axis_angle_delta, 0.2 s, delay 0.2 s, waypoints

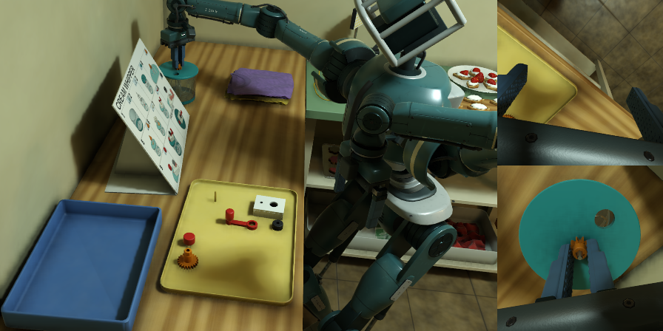R 398 -667 992, 0 1 -100, 91 43 0, 16. L 317 270 1090, 0 0 -100, 0 100 0, 110. Base. Camera 888 940 1758, -36 -74 -57, -92 39 7

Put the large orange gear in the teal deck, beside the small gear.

right position: 0.0 1.0 2.8; rotation: 0.23 0.96 0.18 0.1; gripper: 2.5
left position: 0.0 0.0 0.0
base: 0.0 0.0 0.0
